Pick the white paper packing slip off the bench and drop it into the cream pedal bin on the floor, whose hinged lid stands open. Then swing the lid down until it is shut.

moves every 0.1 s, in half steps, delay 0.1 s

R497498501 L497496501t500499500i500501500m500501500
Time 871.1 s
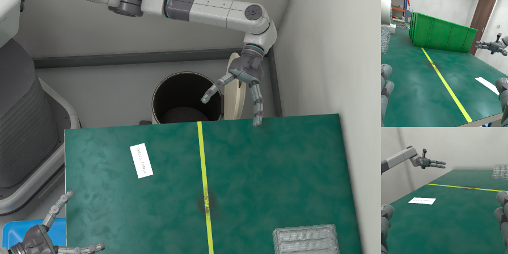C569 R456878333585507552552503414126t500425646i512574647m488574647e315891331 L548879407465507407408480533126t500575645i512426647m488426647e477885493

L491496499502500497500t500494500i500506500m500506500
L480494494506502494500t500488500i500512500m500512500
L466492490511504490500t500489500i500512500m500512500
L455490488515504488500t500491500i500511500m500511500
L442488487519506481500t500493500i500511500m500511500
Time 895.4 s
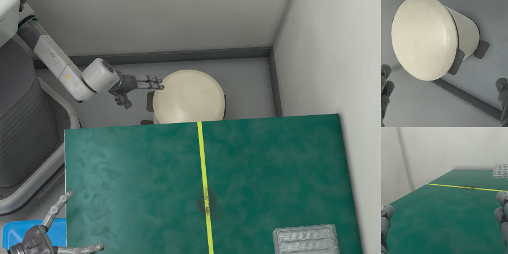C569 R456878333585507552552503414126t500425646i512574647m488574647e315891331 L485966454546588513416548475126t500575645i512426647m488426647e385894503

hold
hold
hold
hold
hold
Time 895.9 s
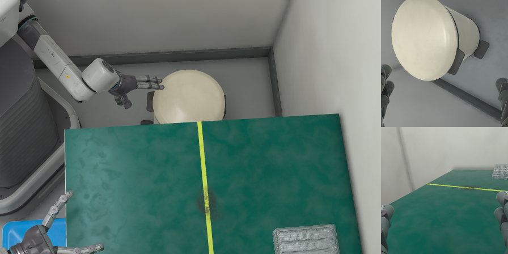C569 R456878333585507552552503414126t500425646i512574647m488574647e315891331 L485966454546588513416548475126t500575646i512426647m488426647e385894503

done
